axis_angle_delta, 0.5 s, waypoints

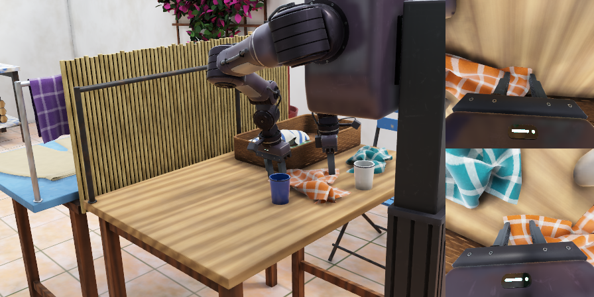R 302 -345 14, -7 -4 -100, -48 88 0, 41. L 410 -186 15, -3 -19 -98, 99 -14 0, 41. Camera -448 1068 583, 62 -72 -29, -77 -64 -5

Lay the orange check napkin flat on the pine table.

right position: -0.1 -0.1 -0.3; rotation: 0.53 0.48 -0.70 0.7; gripper: 3.7
left position: 0.0 0.0 -0.2; rotation: 0.04 -0.83 0.55 0.9; gripper: 3.7
